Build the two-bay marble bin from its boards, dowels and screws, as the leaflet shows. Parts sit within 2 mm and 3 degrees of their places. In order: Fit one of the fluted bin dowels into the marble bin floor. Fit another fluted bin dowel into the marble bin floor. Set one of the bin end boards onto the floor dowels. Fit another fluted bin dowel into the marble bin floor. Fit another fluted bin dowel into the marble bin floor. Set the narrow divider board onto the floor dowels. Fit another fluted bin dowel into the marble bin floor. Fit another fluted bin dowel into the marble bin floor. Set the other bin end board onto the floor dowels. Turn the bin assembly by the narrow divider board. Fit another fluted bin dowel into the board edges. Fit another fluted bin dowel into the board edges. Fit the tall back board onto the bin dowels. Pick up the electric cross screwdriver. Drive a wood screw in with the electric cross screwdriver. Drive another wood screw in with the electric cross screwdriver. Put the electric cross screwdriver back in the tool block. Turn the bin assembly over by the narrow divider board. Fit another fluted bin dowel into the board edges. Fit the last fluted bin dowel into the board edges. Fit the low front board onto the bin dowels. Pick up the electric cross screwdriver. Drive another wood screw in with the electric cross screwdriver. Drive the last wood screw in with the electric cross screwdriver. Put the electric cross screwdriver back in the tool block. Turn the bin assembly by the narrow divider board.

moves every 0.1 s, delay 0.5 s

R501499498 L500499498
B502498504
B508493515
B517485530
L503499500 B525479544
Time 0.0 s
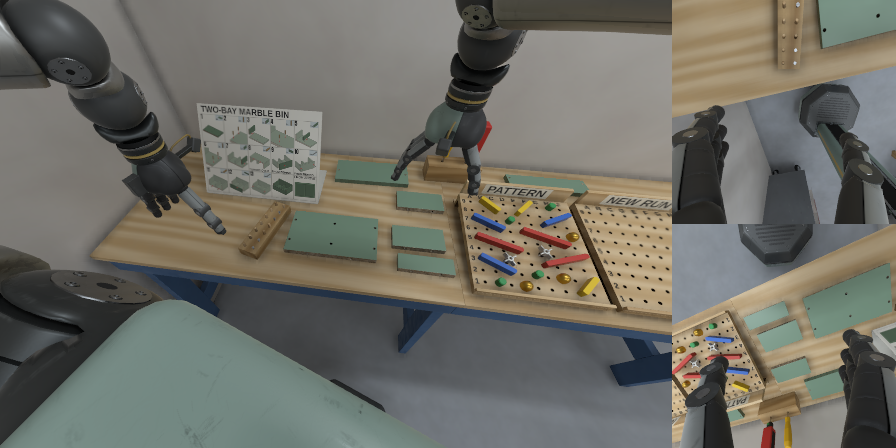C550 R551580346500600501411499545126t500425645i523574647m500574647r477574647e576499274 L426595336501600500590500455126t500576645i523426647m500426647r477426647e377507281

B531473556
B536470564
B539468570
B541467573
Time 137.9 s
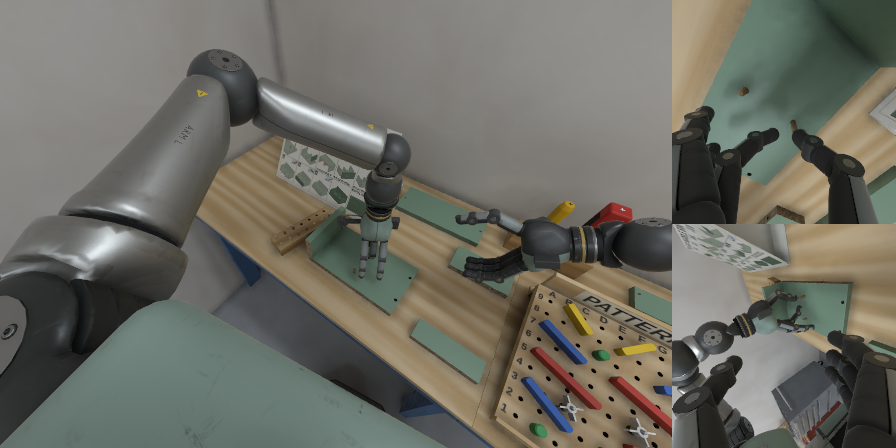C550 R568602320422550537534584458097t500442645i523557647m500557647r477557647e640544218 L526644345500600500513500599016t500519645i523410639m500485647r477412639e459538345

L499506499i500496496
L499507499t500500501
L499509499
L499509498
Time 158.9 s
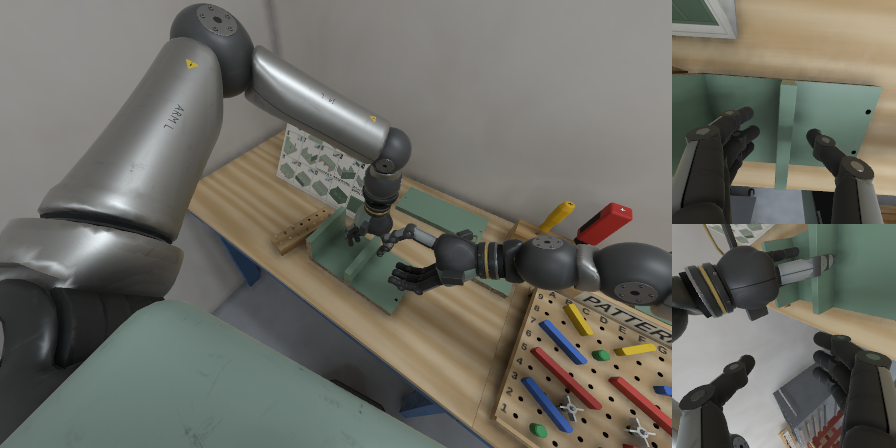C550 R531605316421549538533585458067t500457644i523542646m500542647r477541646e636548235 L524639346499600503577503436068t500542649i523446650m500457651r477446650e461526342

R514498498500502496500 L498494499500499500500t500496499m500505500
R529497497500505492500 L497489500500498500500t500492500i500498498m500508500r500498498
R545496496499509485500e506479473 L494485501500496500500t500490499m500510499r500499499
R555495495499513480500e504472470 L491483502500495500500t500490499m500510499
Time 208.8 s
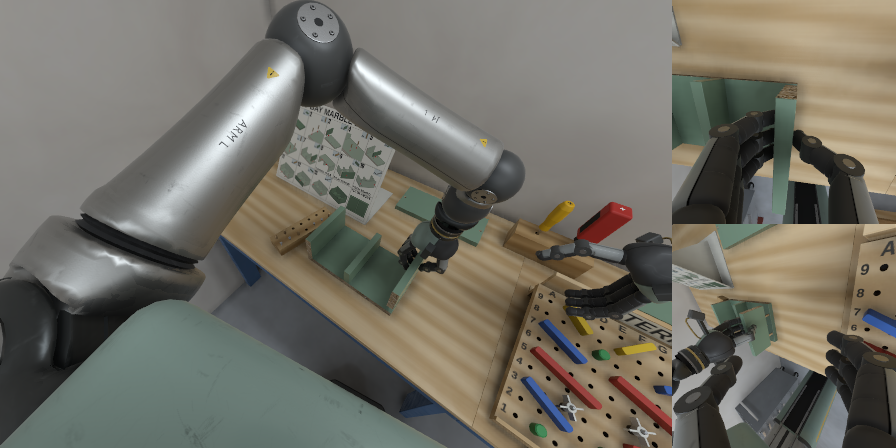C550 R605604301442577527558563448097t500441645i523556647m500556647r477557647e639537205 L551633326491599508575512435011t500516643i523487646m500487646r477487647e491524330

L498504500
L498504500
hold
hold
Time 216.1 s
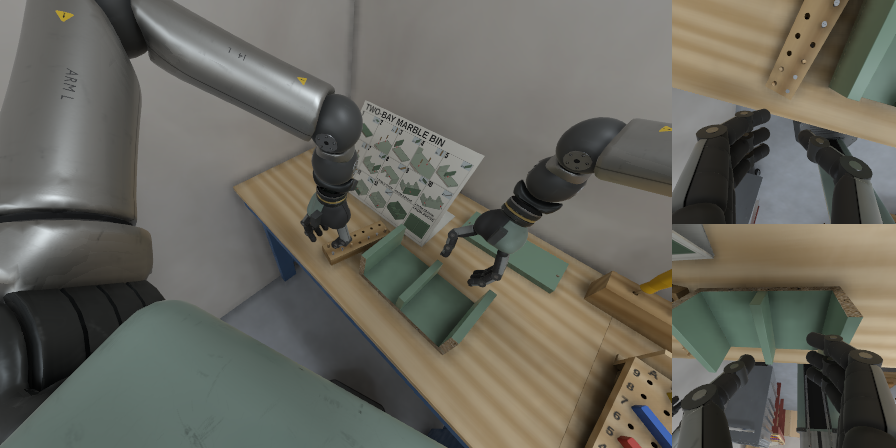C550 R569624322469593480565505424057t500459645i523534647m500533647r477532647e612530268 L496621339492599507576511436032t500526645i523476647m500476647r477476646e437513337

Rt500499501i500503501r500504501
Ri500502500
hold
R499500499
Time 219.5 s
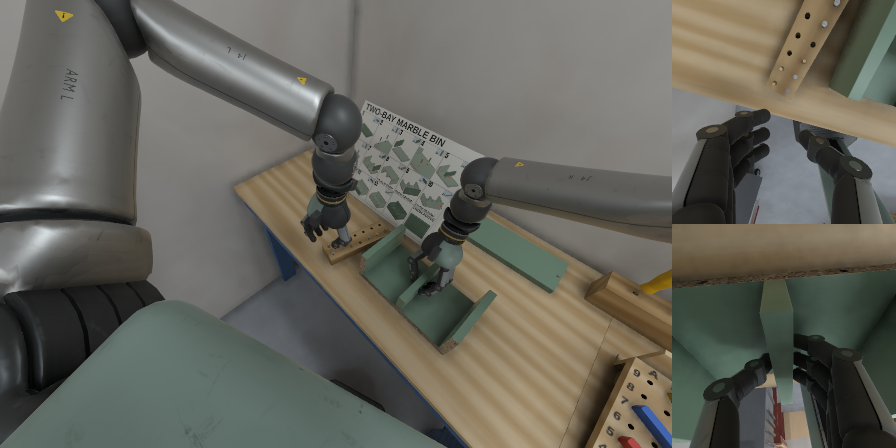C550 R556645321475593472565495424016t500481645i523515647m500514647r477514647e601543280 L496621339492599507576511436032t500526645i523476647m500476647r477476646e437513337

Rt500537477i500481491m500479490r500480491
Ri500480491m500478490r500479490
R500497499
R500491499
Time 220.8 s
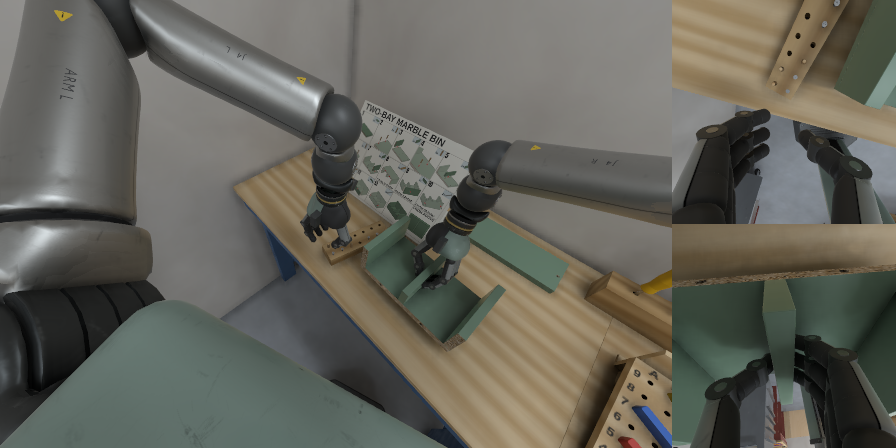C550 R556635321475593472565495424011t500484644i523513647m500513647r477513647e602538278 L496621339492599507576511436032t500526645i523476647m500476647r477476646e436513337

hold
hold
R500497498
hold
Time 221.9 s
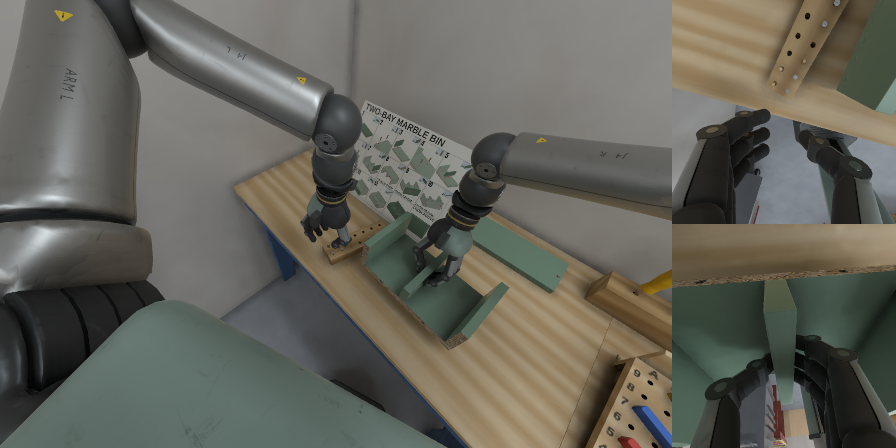C550 R556633321475593472565495424011t500484644i523513647m500513647r477513647e603535278 L496621339492599507576511436032t500526645i523476647m500476647r477476646e436513337

B493522468
B497510485
hold
B501500499
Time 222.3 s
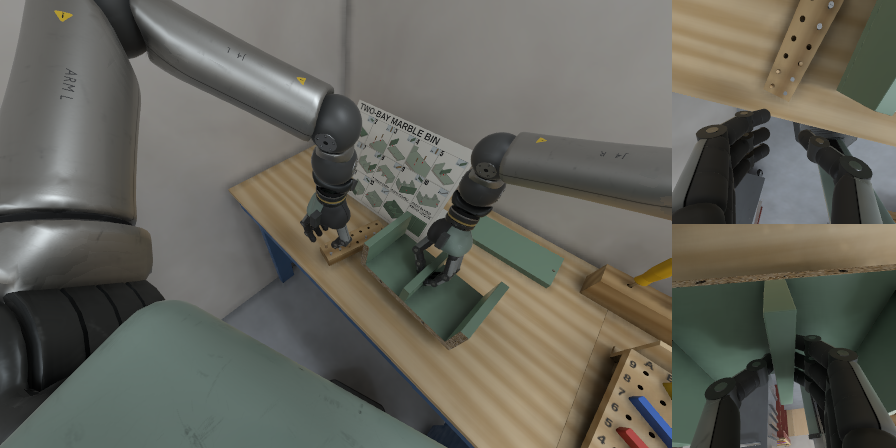C550 R556633321474593472565495424011t500484644i523513647m500513647r477513647e601535278 L496621339492599507576511436032t500526645i523476647m500476647r477476646e435513337

B500501496
B499503494
B498505494
B498506492
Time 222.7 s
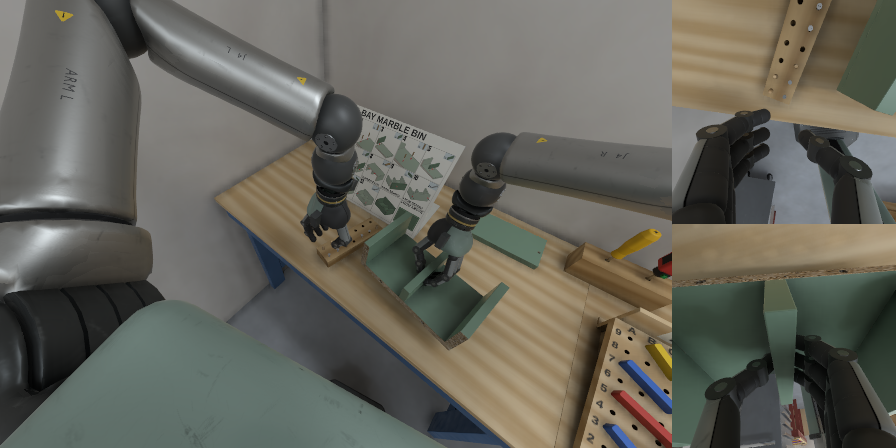C550 R557633321475593472565495424011t500484644i523513647m500513647r477513647e605535278 L497621339492599507576510436032t500526645i523476647m500476647r477476646e439513337

B498507491
B498507489
B497508488
B497508487
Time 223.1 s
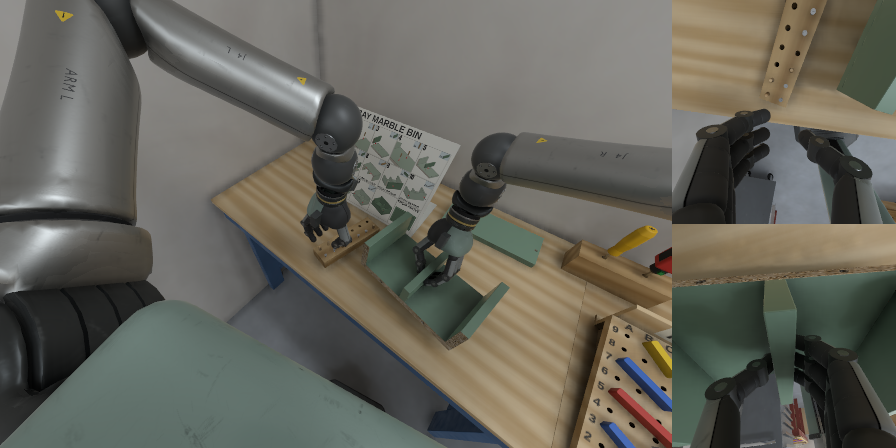C550 R556633321474593472565495424011t500484644i523513647m500513647r477513647e602535277 L496621339492599507576511436032t500526645i523476647m500476647r477476646e436513337

B497509487
B497509486
B497510485
B497510484
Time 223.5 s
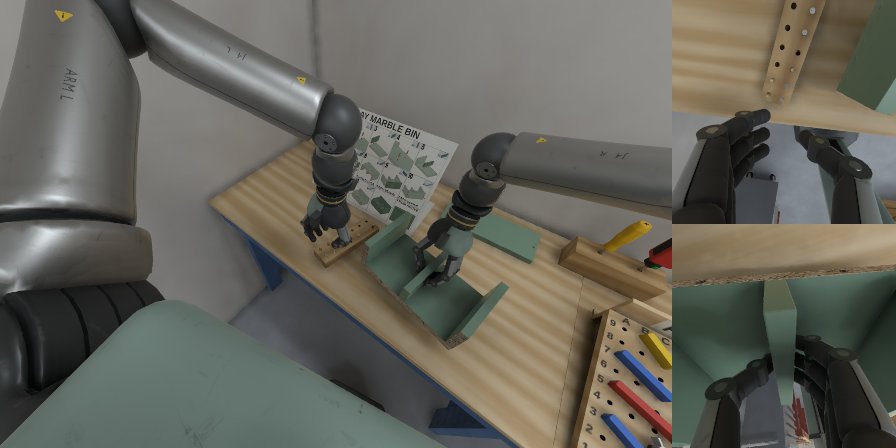C550 R556633321475593472565495424011t500484644i523513647m500513647r477513647e602535277 L496621339492599507576511436032t500526645i523476647m500476647r477476646e437513337

B497510484
B497510484
B497510484
B497510485
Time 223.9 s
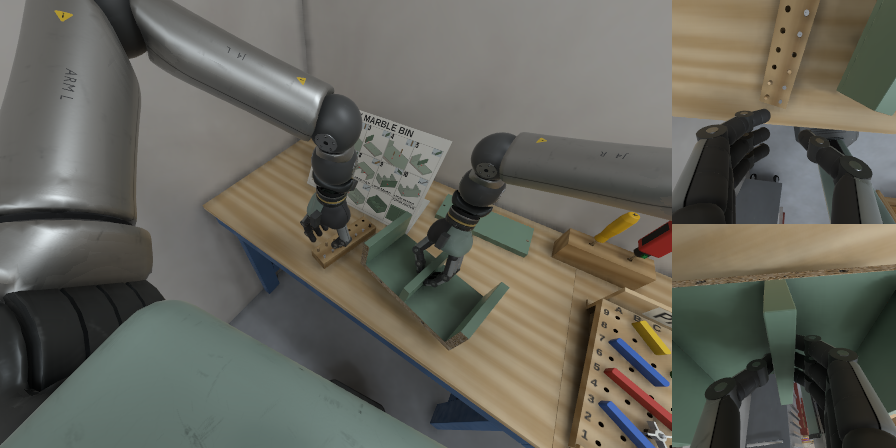C550 R556633321475593472565495424011t500484644i523513647m500513647r477513647e602535277 L496621339492599507576511436032t500526645i523476647m500476647r477476646e437513337

B497510485
B497510485
B497509486
B497509487
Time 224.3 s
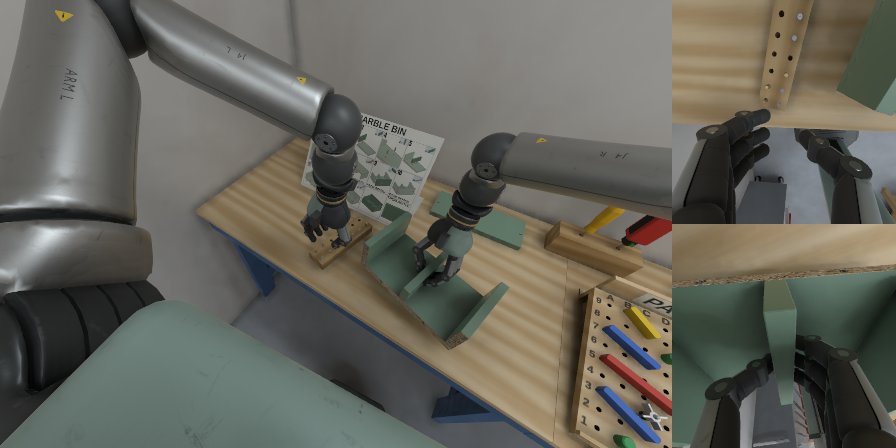C550 R556633321475593472565495424011t500484644i523513647m500513647r477513647e602535277 L496621339492599507576511436032t500526645i523476647m500476647r477476646e437513337

B498508487
B498508488
Rt500534480i500478489 B498507490
B498506491
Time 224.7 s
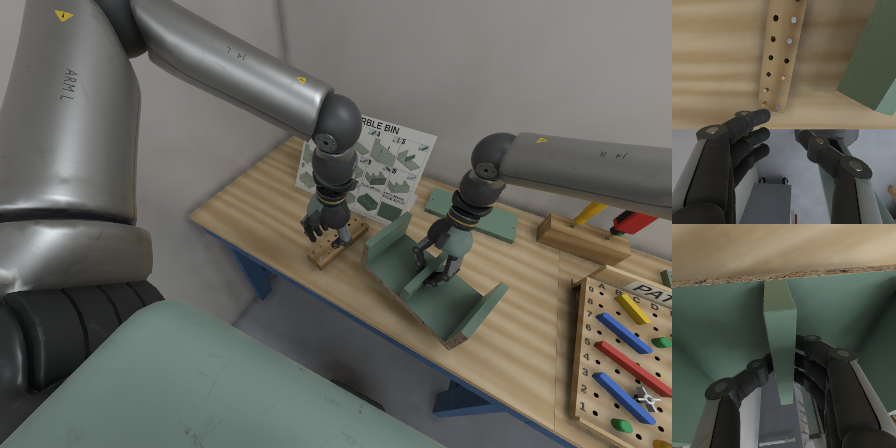C550 R556633321475593472565495424011t500484644i523513647m500513647r477513647e602535277 L496621339492599507576511436032t500526645i523476647m500476647r477476646e437513337

B498505492
B499504493
B499503495
B499502497
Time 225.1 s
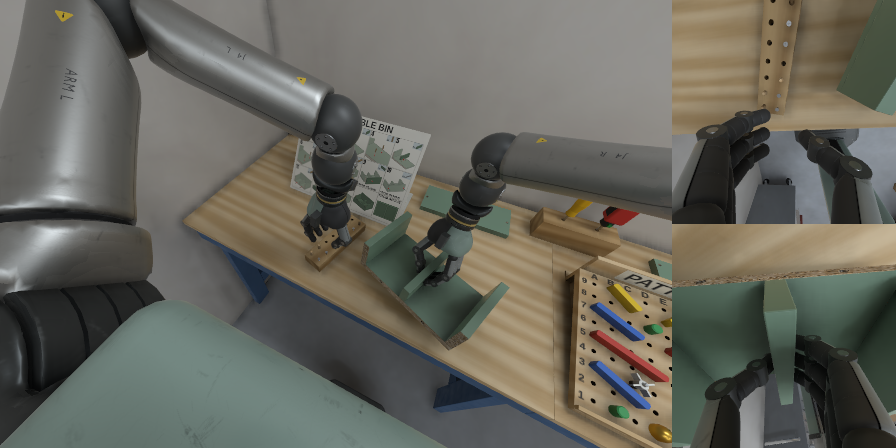C550 R556633321475593472565495424011t500484644i523513647m500513647r477513647e603535278 L496621339492599507576511436032t500526645i523476647m500476647r477476646e437513337

B499501498
hold
hold
B500501499
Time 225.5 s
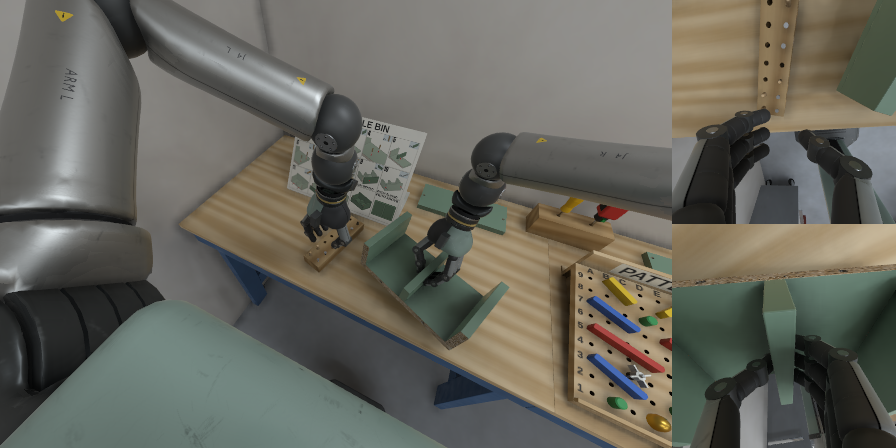C550 R556633321475593472565495424011t500484644i523513647m500513647r477513647e603535278 L496621339492599507576511436032t500526645i523476647m500476647r477476646e437513337

hold
B500502498
B500502497
B499502497
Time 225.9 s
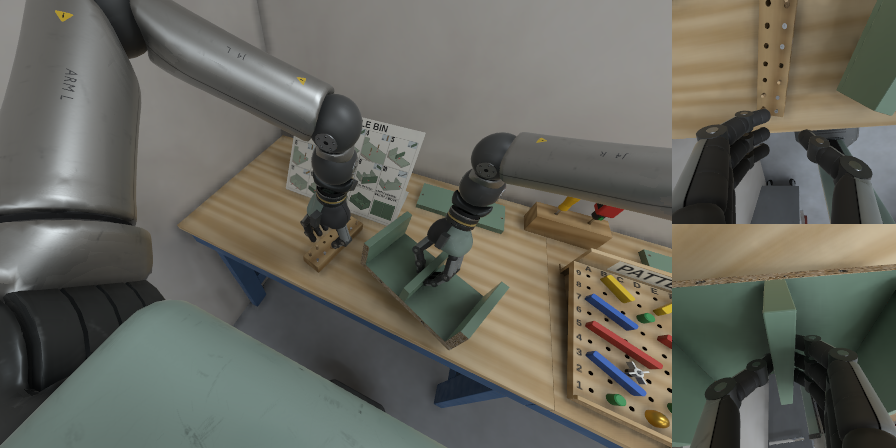C550 R556633321475593472565495424011t500484644i523513646m500513647r477513647e603535278 L496621339492599507576511436032t500526645i523476647m500476647r477476646e437513337

B499502497
B499503496
B499503495
B499503495
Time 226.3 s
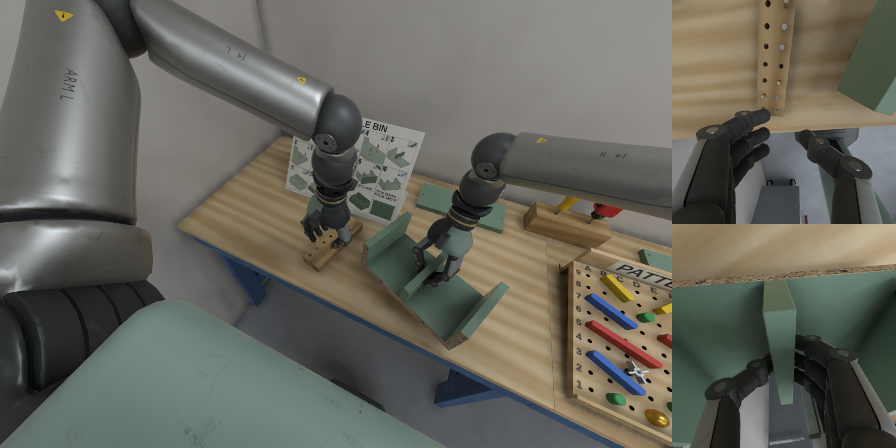C550 R556633321475593472565495424011t500484644i523512646m500513647r477513647e602535278 L496621339492599507576511436032t500526645i523476647m500476647r477476646e436513337

B499503495
B499504494
B499504493
B499504493
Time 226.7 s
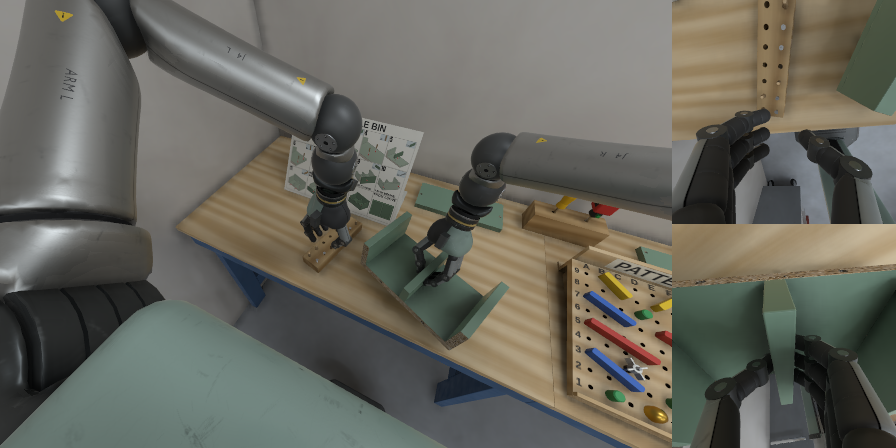C550 R556633321475593472565495424011t500484644i523513646m500513647r477513647e602535278 L496621339492599507576511436032t500526645i523476647m500476647r477476646e436513337

B498505494
B498505493
B499505493
B499505492
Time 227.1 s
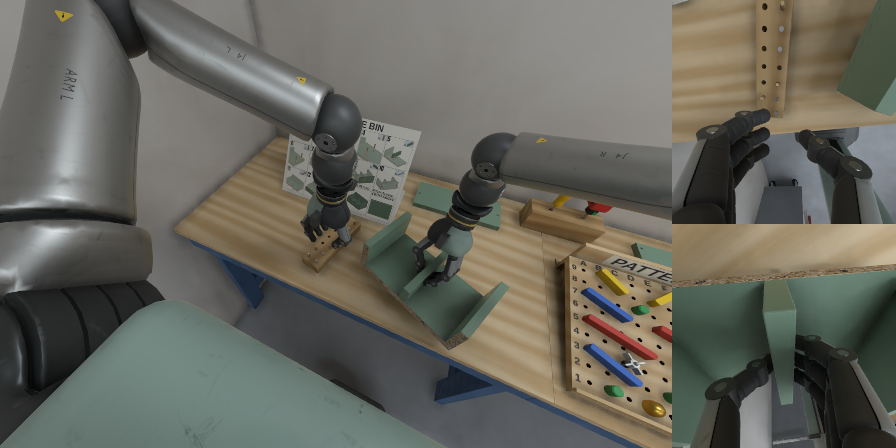C550 R556633321475593472565495424011t500484644i523513646m500513647r477513647e602535277 L496621339492599507576511436032t500526645i523476647m500476647r477476646e437513337

B498505492
B498505492
B498505492
B499505492
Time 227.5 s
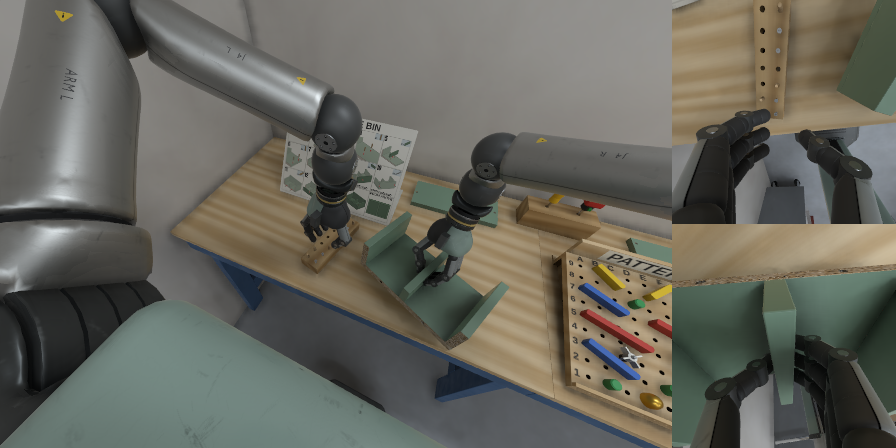C550 R556633321475593472565495424011t500484644i523513646m500513647r477513647e603535278 L496621339492599507576511436032t500526645i523476647m500476647r477476646e437513337

B499505492
B498505492
B498505492
B498505492
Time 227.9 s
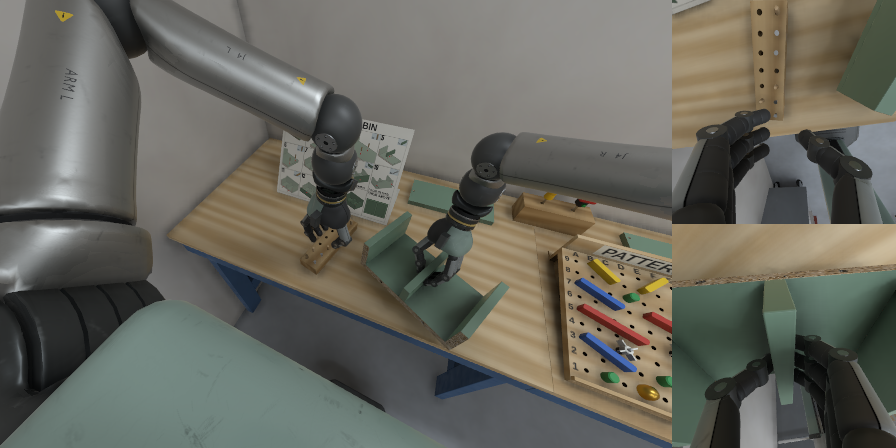C550 R556633321475593472565495424011t500484644i523512646m500513647r477513647e602535277 L496621339492599507576511436032t500526645i523476647m500476647r477476646e437513337

B499505492
B499505492
B499505493
B498505493
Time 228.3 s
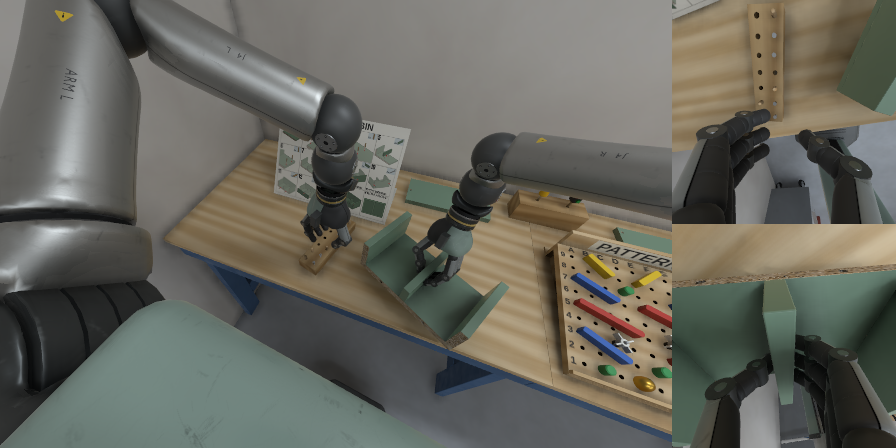C551 R556633321475593472565495424011t500484644i523513646m500513647r477513647e602535277 L496621339492599507576511436032t500526645i523476647m500476647r477476646e437513337

B498505493
B498504493
B499504494
B499504494
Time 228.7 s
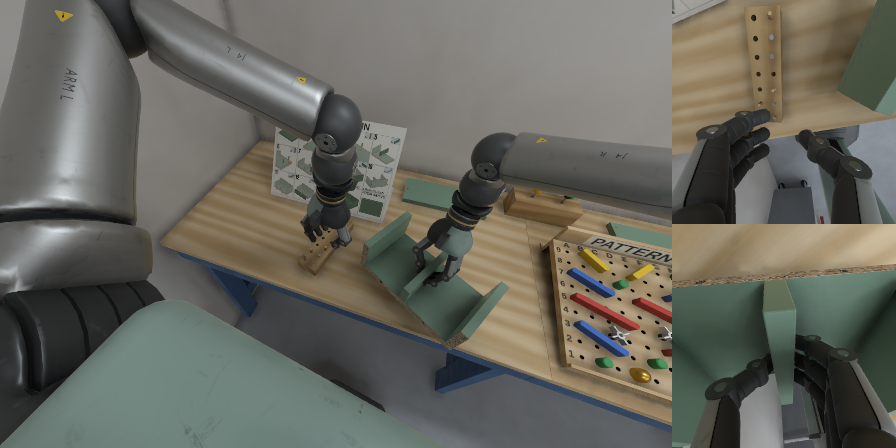C550 R556633321475593472565495424011t500484644i523513646m500513647r477513647e602535278 L496621339492599507576511436032t500526645i523476647m500476647r477476646e437513337

B499504495
B499503495
B499503495
B499503495
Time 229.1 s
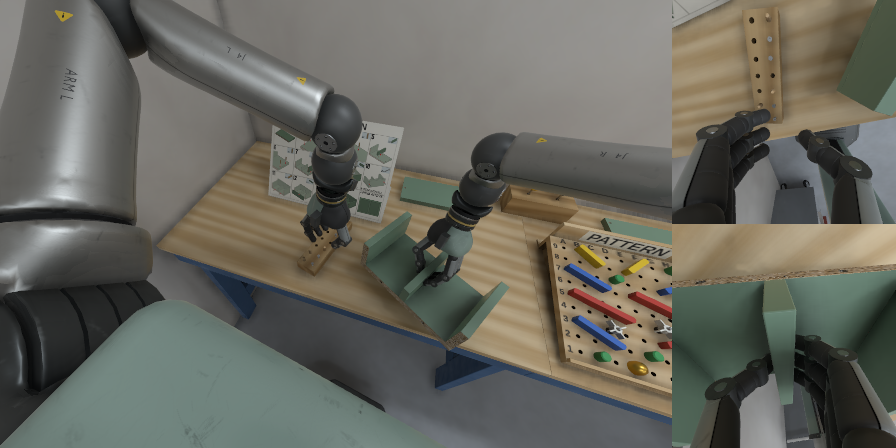C550 R556633321475593472565495424011t500484644i523513646m500513647r477513647e603535278 L496621339492599507576511436032t500526645i523476647m500476647r477476646e437513337

B499503496
B499502497
Rt500533481i500478488m500477489 B499502497
hold
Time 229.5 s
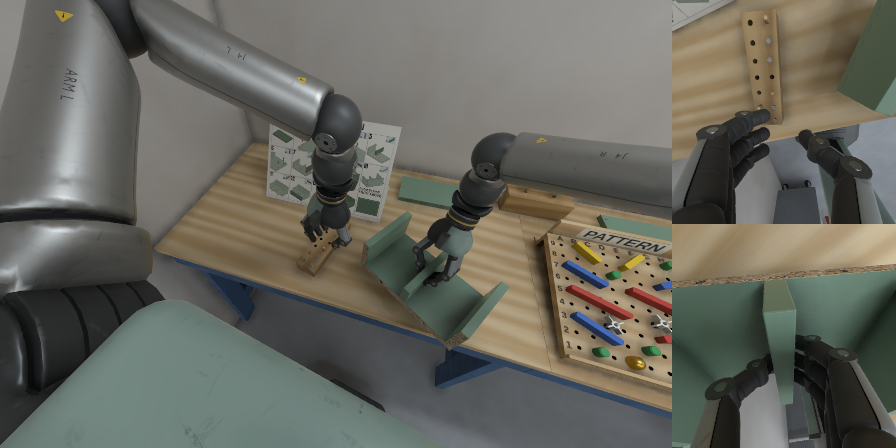C550 R556633321475593472565495424011t500484644i523512646m500513647r477513647e603535277 L496621339492599507576511436032t500526645i523476647m500476647r477476646e437513337

B500501498
hold
hold
B500502498
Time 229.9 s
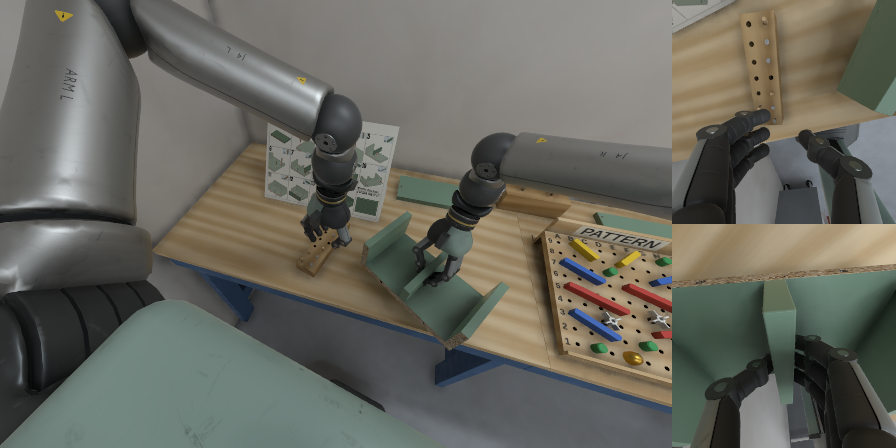C550 R556633321475593472565495424011t500484644i523513646m500513647r477513647e603535277 L496621339492599507576511436032t500526645i523476647m500476647r477476646e437513337

B498507490
B496512482
B496511483
hold
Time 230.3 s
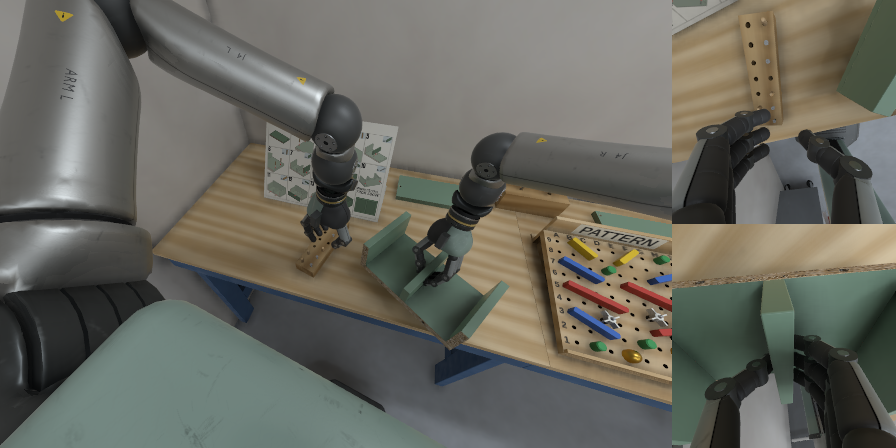C550 R556633321475593472565495424011t500483644i523512646m500512647r477513647e603535278 L496621339492599507576511436032t500526645i523476647m500476647r477476646e437513337

hold
hold
hold
hold
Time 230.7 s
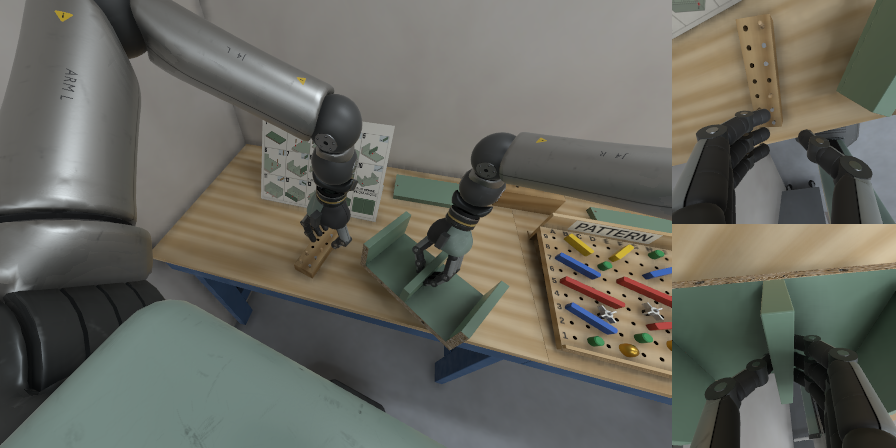C550 R556633321474593472565495424011t500483644i523512646m500512647r477513647e602535277 L496621339492599507576511436032t500526645i523476647m500476647r477476646e436513337

hold
hold
hold
hold
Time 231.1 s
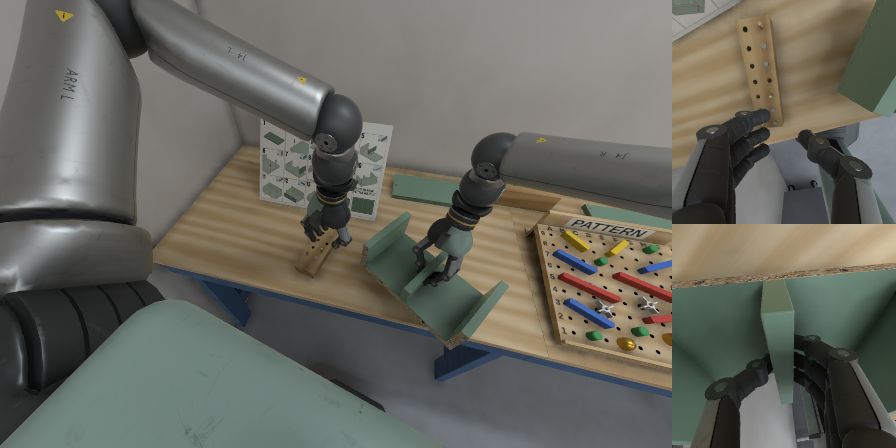C550 R556633321474593472565495424011t500483644i523512646m500512647r477513647e602535278 L496621339492599507576511436032t500526645i523476647m500476647r477476646e437513337

R502491501500506499500
R504485503500514498500
R505481505499520498500
R506481504498523498500
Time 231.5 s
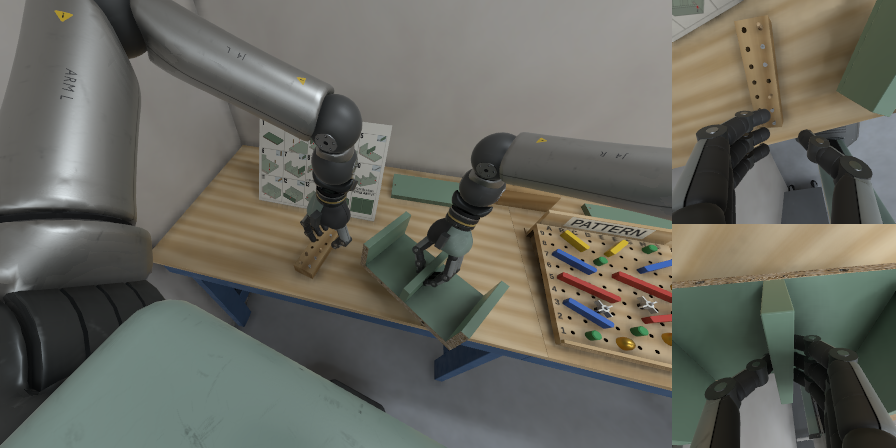C550 R556633321475593472565495424011t500483644i523512646m500512647r477513647e603535278 L496621339492599507576511436032t500526645i523476647m500476647r477476646e437513337

R506481504498525499500
R505482504498526499500
R504483504498526499500
R503483504497525500500
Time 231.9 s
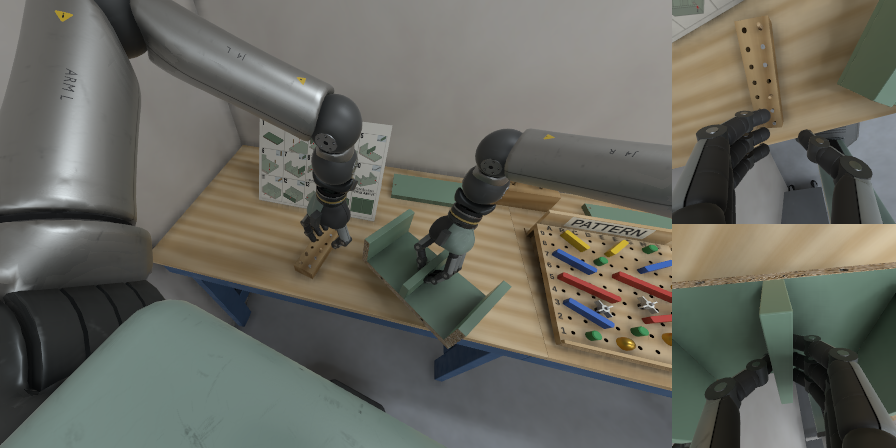C550 R557630322473593475554494416011t500483644i523512646m500512647r477513647e606535275 L496621339492599507576511436032t500526645i523476647m500476647r477476646e437513337

R504484504497525501500
R504485504497526501500
R504485503496525501500
R503485503495525502500
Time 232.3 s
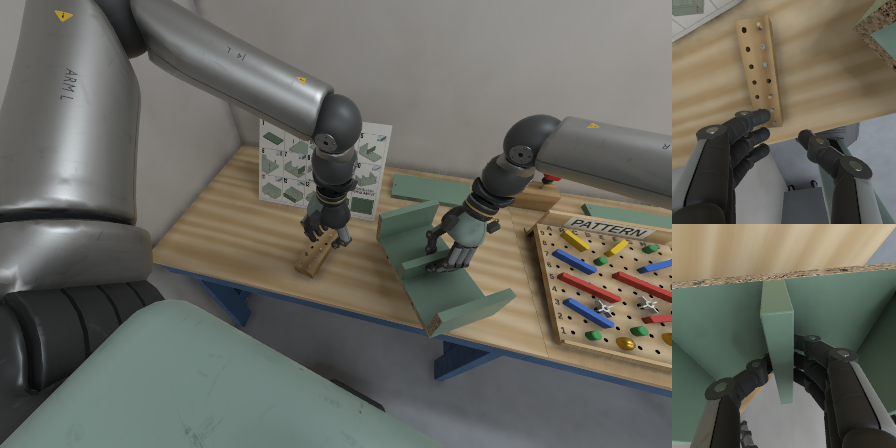C550 R559624325467593483524490403011t500483644i523512646m500512647r477513647e611536271 L496621339492599507576511436032t500526645i523476647m500476647r477476646e436513337

R503486504495525503500
R503487504495525503500i500479489r500478489
R502487503495525504500
R502487503495525504500e508504490
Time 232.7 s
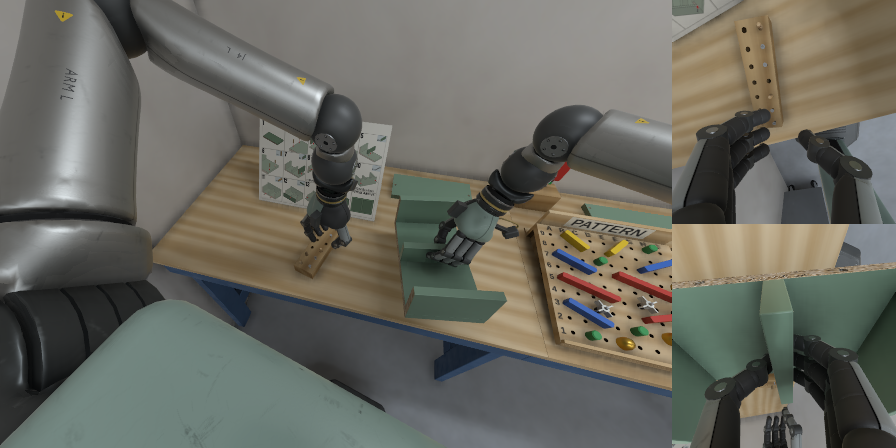C550 R561618327461592493481485403011t500483644i523512646m500512647r477513647e618538264 L496621339492599507576511436032t500526645i523476647m500476647r477476646e436513337

R503487503495524505500e507503490
R503487504494524506500
R502487504493524506500
R501488504493524506500
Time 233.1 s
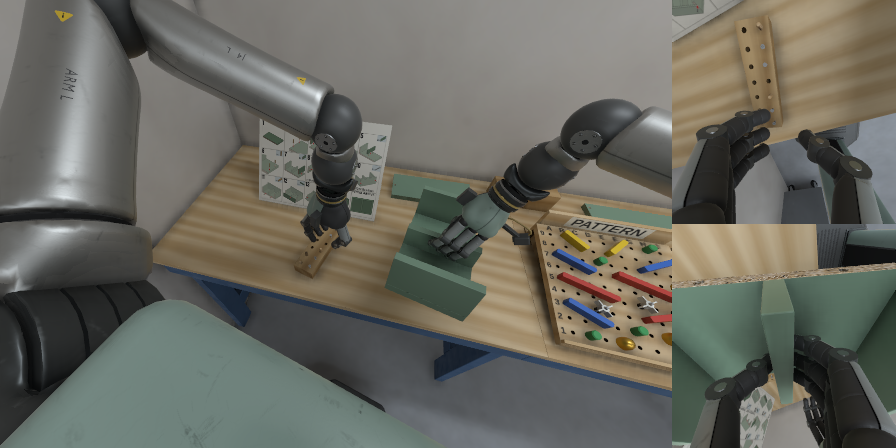C550 R562613330457590502448477418011t500483644i523512646m500512647r477512647e623542259 L496621339492599507576511436032t500526645i523476647m500476647r477476646e436513337

R501488505494524507500
R501488505493524508500
R501488505493523509500
R500490505493522509500
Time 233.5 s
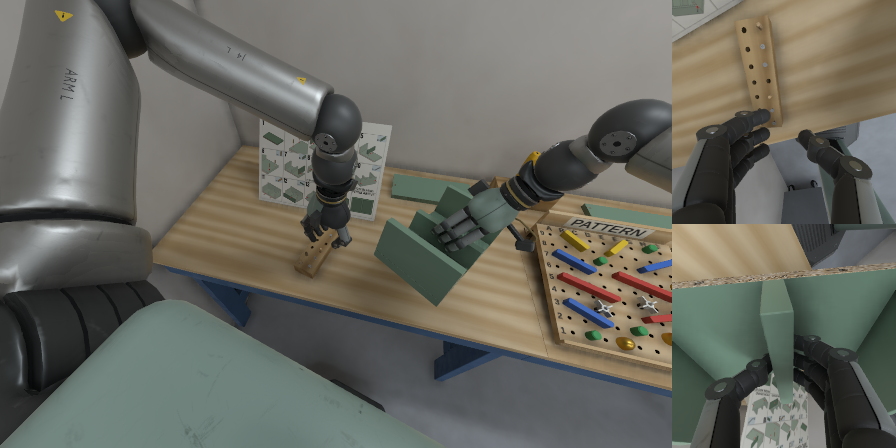C550 R563609332452587511425465444011t500483644i523512646m500512647r477512647e626544255 L496621339492599507576511436032t500526645i523476647m500476647r477476646e436513337

R499492507492523510500
R497494507492523510500
R496498506492522510500
R495501505492521511500e503513496
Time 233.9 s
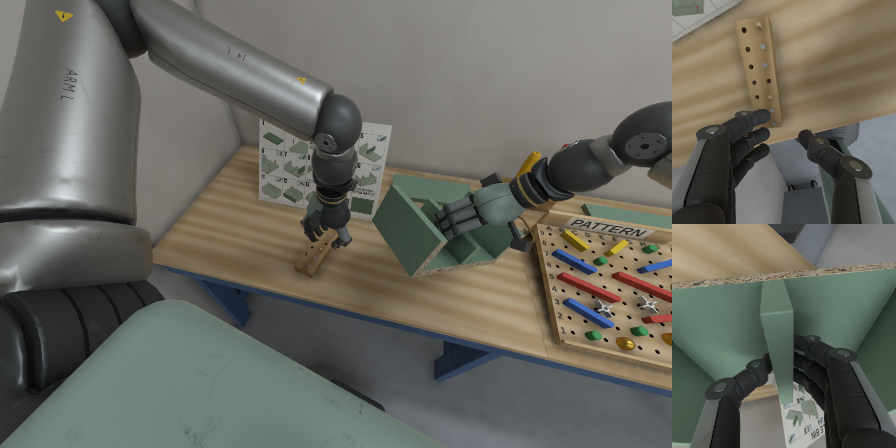C550 R564605335448583520415452478011t500483645i523512646m500512647r477512646e629548251 L496621339492599507576511436032t500526645i523476647m500476647r477476646e436513337

R494504503491521512500e502516493
R494505502491521513500e503516493
R494506501491521513500
R495507501491521513500
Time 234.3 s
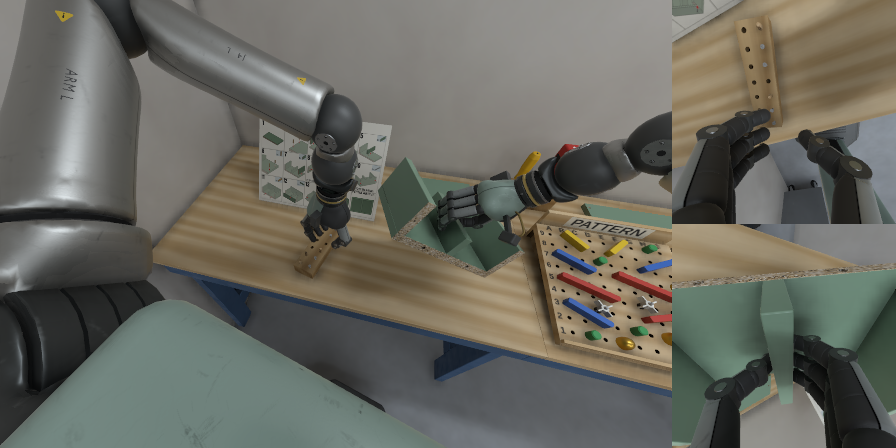C550 R563604338445578529421440512011t500483645i523512646m500512647r477512646e630554248 L496621339492599507576511436032t500526645i523476647m500476647r477476646e436513337

R494506501491520514500
R494507500491519515500
R494507500491518515500
R494507499490518515500
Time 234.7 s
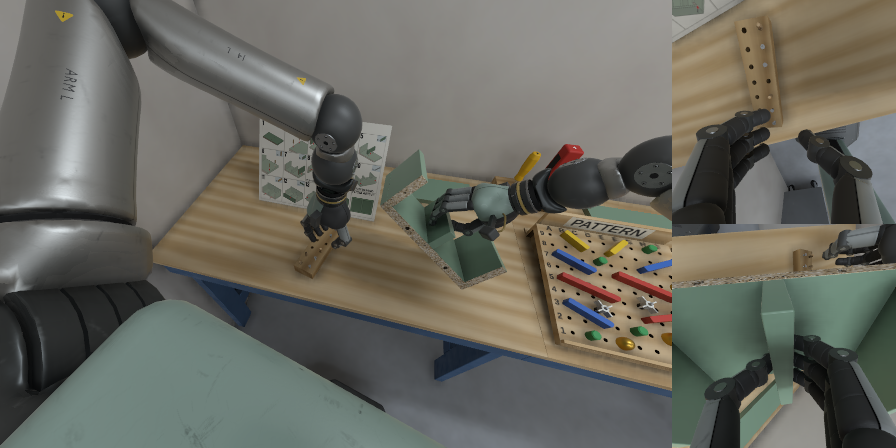C550 R561606341442572537442431543011t500483645i523512646m500512647r477512646e632560245 L496621339492599507576511436032t500526645i523476647m500476647r477476646e436513337

R494507500491518516500
R494508500491518516500
R494509500490517517500
R494508500490516517500
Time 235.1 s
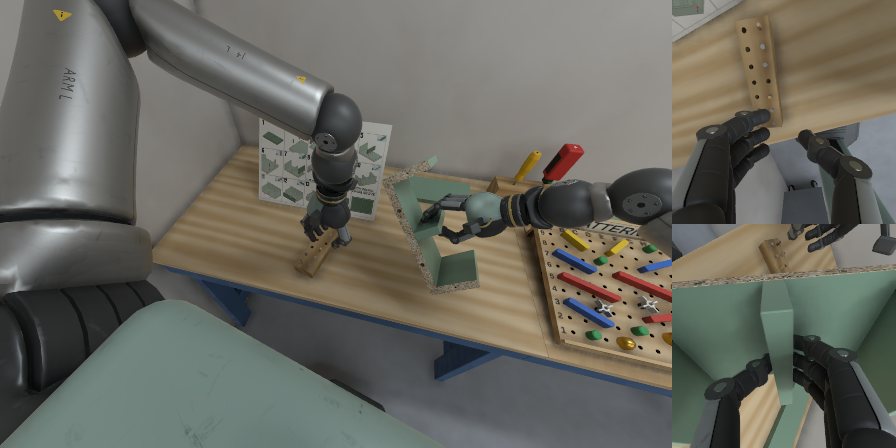C550 R559611342440565546473429566011t500483645i523512646m500512647r477512646e632569241 L496620339492599507576511436032t500526645i523476647m500476647r477476646e436513337

R493509500490516518500e497517491
R493509500490516518500
R493510500490515518500
R492511500491515519500
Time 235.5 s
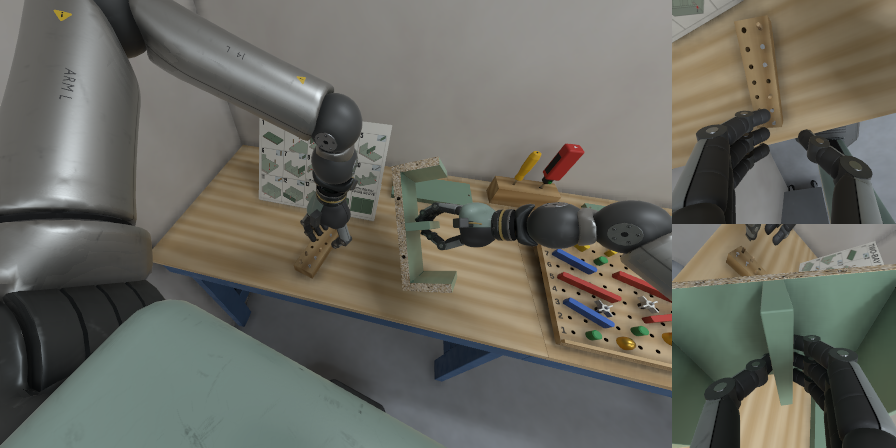C550 R557615343439559552504436577011t500483645i523512646m500512647r477512646e632575237 L496620339492599507576511436032t500526645i523476647m500476647r477476646e436513337

R492512500491514519500
R493513500490513519500
R494514501491512519500
R494514500493510517500
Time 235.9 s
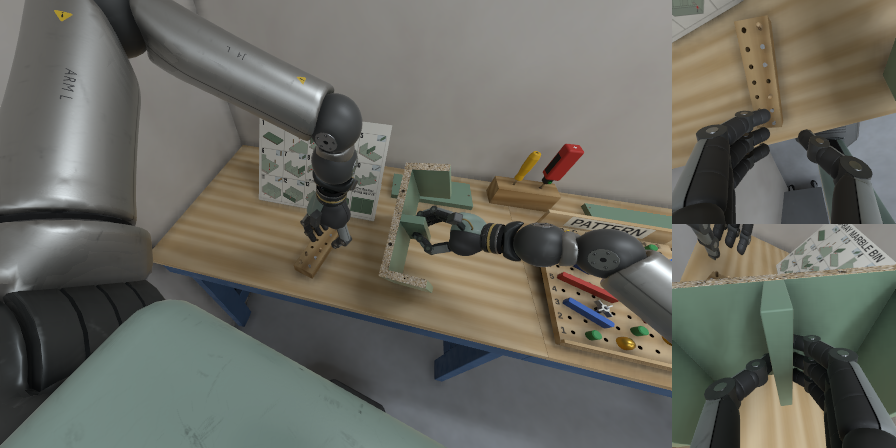C550 R554620344438552559538454580011t500483645i523512646m500512647r477512646e631583233 L496621339492599507576511436032t500526645i523476647m500476647r477476646e436513337

R496511499496507511500
R498509499498504506500
hold
R499499498
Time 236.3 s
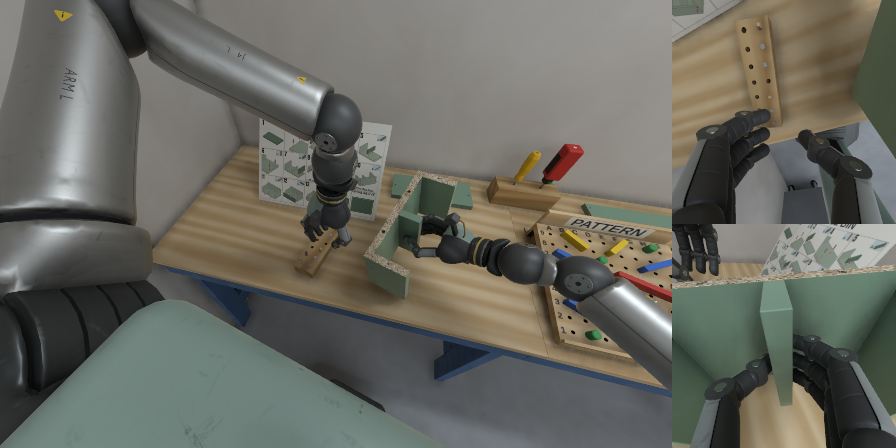C550 R551627345438542566567484573011t500483645i523512646m500512647r477512646e626595228 L496621339492599507576511436032t500526645i523476647m500476647r477476646e436513337

hold
hold
hold
R500500499
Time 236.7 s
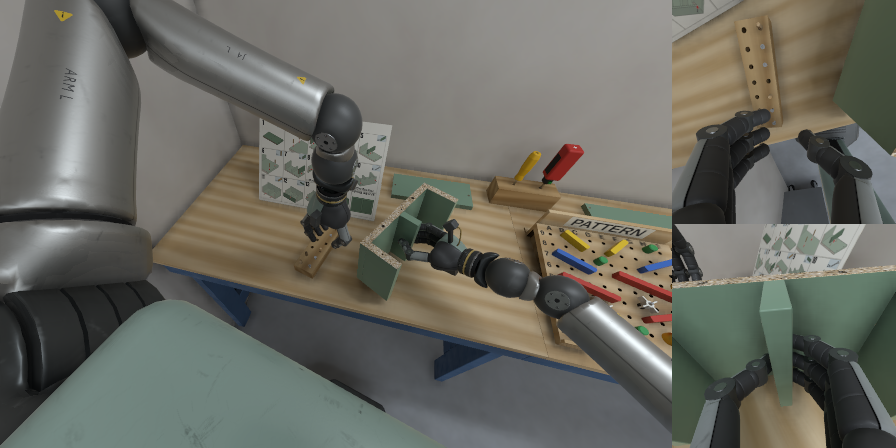C550 R550633345438537569574498567011t500483645i523512646m500512647r477512646e624600226 L496621339492599507576511436032t500526645i523476647m500476647r477476646e436513337

R500503499501500501500
R500504499502499501500
R499502499
R499500499501500501500
